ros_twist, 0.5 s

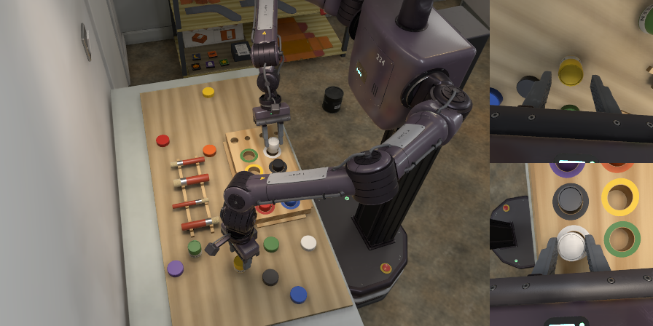R 363 -93 86, 3 42 -90, 100 -8 0, 36. L 590 260 77, 0 0 -100, 28 -96 0, 53. Base. Camera 758 803 1204, -20 -59 -78, -95 31 0

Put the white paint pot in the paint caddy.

right_twist: {linear: {x: 0.005, y: 0.003, z: -0.001}, angular: {x: 0.00, y: 0.00, z: 0.00}}
right_gripper: {position: 0.000}
left_twist: {linear: {x: 0.000, y: 0.001, z: 0.000}, angular: {x: 0.00, y: 0.00, z: 0.00}}
left_gripper: {position: 0.053}
cmd_vel: {linear: {x: 0.000, y: 0.000}, angular: {z: 0.000}}
